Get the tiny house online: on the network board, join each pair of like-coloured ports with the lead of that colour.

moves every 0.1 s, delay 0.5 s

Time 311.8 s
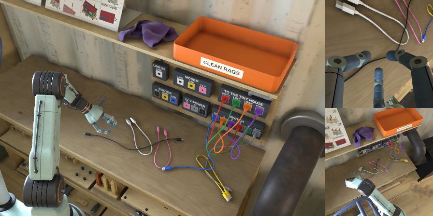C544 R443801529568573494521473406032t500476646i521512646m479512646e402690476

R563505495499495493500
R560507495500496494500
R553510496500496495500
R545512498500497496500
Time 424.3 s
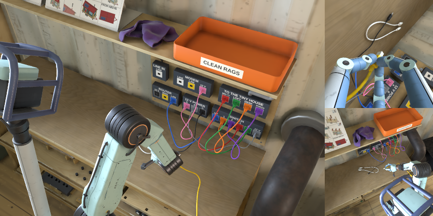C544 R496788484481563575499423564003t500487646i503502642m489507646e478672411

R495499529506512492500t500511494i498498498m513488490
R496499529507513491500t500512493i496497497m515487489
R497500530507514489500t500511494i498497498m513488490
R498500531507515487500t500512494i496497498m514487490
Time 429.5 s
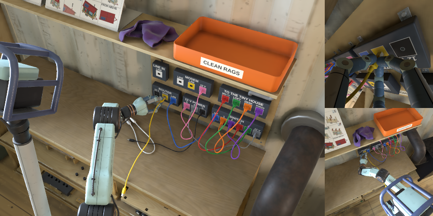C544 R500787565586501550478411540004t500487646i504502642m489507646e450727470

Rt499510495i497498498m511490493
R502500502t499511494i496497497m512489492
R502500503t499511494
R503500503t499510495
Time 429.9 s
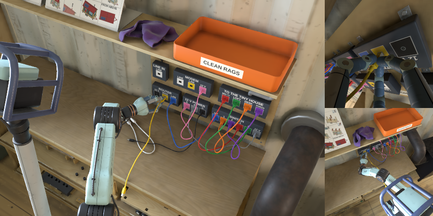C544 R501787565586501551478411539004t500487646i504502642m489507646e451727470

R503500503t499510495
R503501504
hold
hold
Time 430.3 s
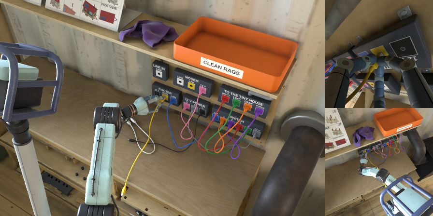C544 R501787565586501551478411539004t500487646i504502642m489507646e451728470

R502500502
hold
hold
hold
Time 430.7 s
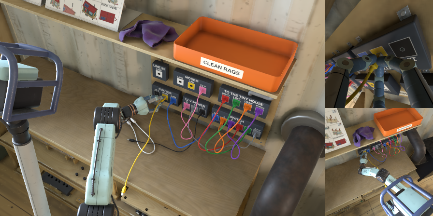C544 R501787566586501551478411539004t500487646i504501642m489507646e451728470

Rt499512494i495498497m514488491
R503501503500500499500t499520488i486492489m523483482
R504501505t499526483i479488481m530479473
R504501507t499526484
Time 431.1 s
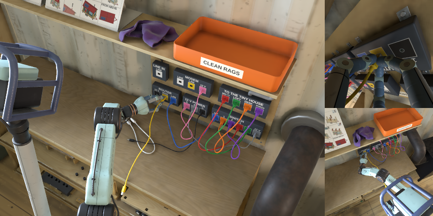C544 R501787566586501551477411539004t500487646i504501642m489507646e451728470

R506500507501499500500t499525483i480488482m529479474
R507500508t499525484i480489483
R508500509i479489482m531482475
R509501510
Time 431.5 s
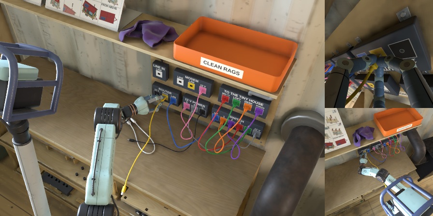C544 R501787566586500551477411539003t500488645i503501642m489507646e451729470

R510501511
R510500510
R511500510
R502501501t500521487i484490486
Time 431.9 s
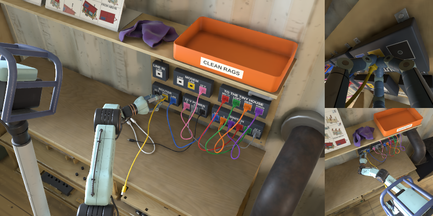C544 R501787567586499551476411539002t500488645i502500641m489506645e451730471

R502501501
hold
hold
Rt500522486
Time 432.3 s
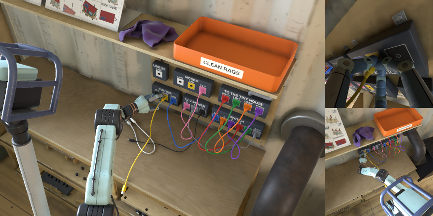C544 R502787569586499551476411538000t500491644i498499638m495509644e451732471

hold
Ri485490485
R501500500
Rt500521486i485491485m524479477
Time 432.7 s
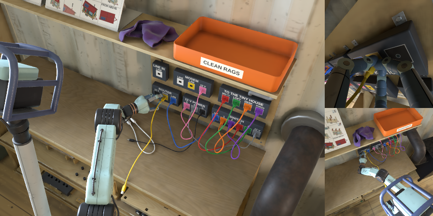C544 R501787569586499552476411538000t500490644i498499639m496509644e451731471

R501500501i485492485
Rt500520486m523479477
R500500500i485493485
Rt500519486
Ri486494486m522479477
Rt500518487
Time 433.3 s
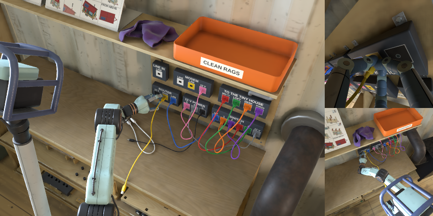C544 R501787569586499552476411538000t500490644i498499639m496510644e451731471

R501500500t500517488i487495487m522482478
R502500500t500509493i494500494m514487487
R503500501t500495501i509509505m498497499
Rt500486504i521515510m485502505
R501500500500499500500t500486505m483504506
R501499495500493500500t500491503m485502505
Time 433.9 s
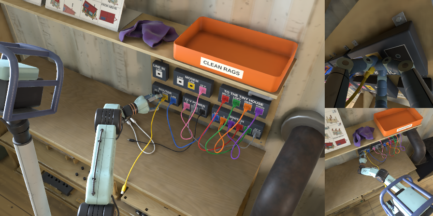C544 R501787569586499552476411538000t500490643i498500638m497510643e451731471

R501500489500486500500t500498501i511507505m492498502
R500500484500483500500t500501500i509504504m497497500
R499501482500483500500t500502500i504500502
R499501483500483500500t500502500i500498501
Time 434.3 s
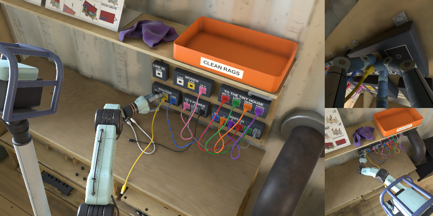C544 R502787569585499552476411538010t500482645i505504640m493512644e451731471

R500501486500484500500i499498500m501499500
R500500492500491500500t500501500i498498500
R500500498500497500500t500501500
hold
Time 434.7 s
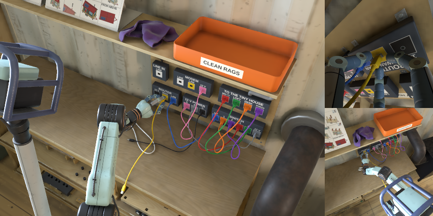C544 R501787564573499568468411533028t500478647i518513646m482511647e456722468

hold
Ri500499500
Rt500505500i496496500m505497500
hold
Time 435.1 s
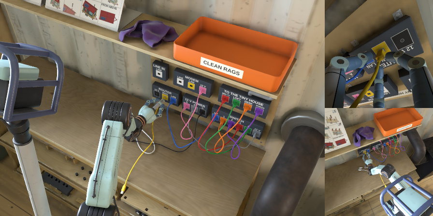C544 R501787559560499580463411526025t500479647i517511647m483510647e462715464

Rt500505500i495497500m505497500
R501500499t500505500i495497500m505497500
Rt500505500i495497500m505497500
Rt500505500i495497500m505497500
Rt500505500i494497499m506497499
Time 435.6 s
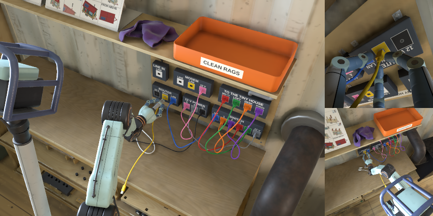C544 R501788560560499580463411526022t500481647i517510647m484509647e462715464

R500500501t500505500i496498499m501499499
R500499502t500505498i492496496m508496496
R500498503t500515491i480488486m521488486
R501498504t500524484i470482475m531482475
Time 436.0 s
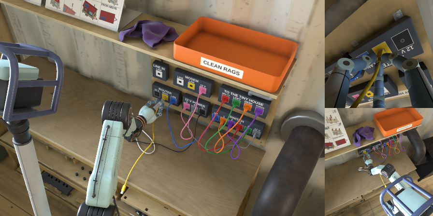C544 R501788559560499580463411526008t500488647i511506647m490506647e462715464

R503498505t500527481i466481470m534481470
R505499507t500526482
R506500509i467481471
R508500510
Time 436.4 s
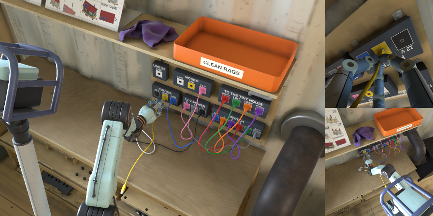C544 R501788559560499580463411526003t500491648i509505648m491505648e462715464

R509500511
R509501512
R509500513
R511500515
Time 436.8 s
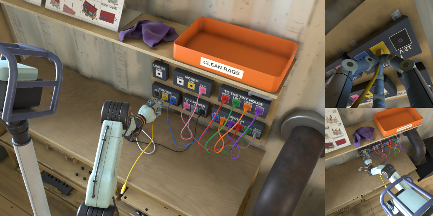C544 R500787560559499581463411526001t500492646i508504647m492505647e462715464

hold
hold
R506500507t500524484i469483474m532482474
R501500500t500514491i480489485m521488485
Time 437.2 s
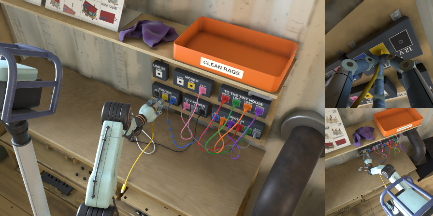C544 R501787561559499581463411526001t500492646i508504647m492505647e462716464

R500500498t500502498i496498496m505498496
R499500496t500496500i503502499m498502499
R494499490i503503500m497502500
R487498483t500496501
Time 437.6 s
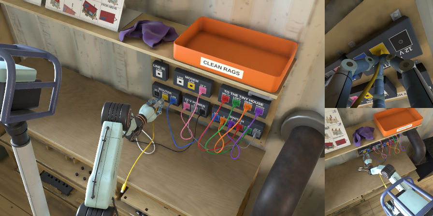C544 R501787561559499581462411526001t500492646i508504647m492504647e462716464

R481497475499500500500t500498500
R477498469497501501500
R473499464492504505500t500501500
R469500460486507510500
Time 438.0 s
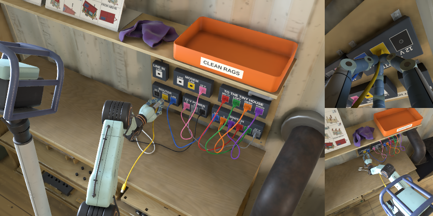C544 R501787561559499580463411526004t500490646i509505647m491505646e462715464

R470501460482509513500
R474503464481510513500
R476504468480510514500
R477505470479510514500
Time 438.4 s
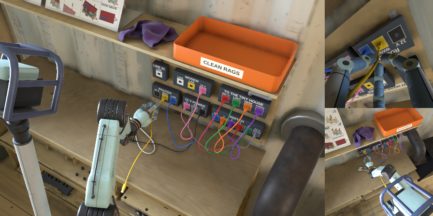C544 R493786550560501580464411528010t500486646i511507647m489506647e458709461

R477506471480510514500
R478506472480509514500
R478507472480509515500
R478508471481509515500
